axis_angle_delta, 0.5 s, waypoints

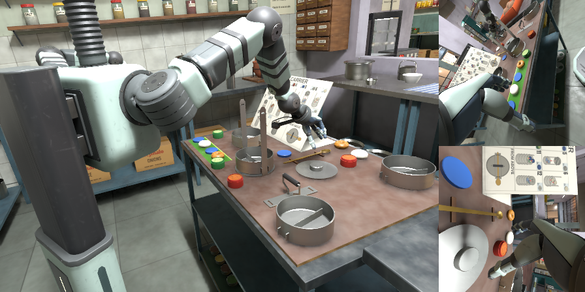R 615 -344 887, 4 -45 -89, 100 4 3, 81, tips 13 -11 103, 20 89 104, 6 90 105, -8 34 55. L 440 308 977, 1 -1 -100, -38 93 -1, 81, tips 13 10 103, 18 -89 104, 3 -89 105, -11 -90 102. Base. Camera -303 -647 1268, 72 59 -37, 60 -79 -9

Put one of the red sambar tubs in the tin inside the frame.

right position: 5.5 -8.0 -3.5; rotation: -0.67 0.01 0.74 16.3; thumb: 0.0 0.0 0.0; index: 0.0 0.0 0.0; middle: 0.0 0.0 0.0; ring: 0.0 0.0 0.0
left position: 0.0 0.0 0.0
base: 0.0 0.0 0.0
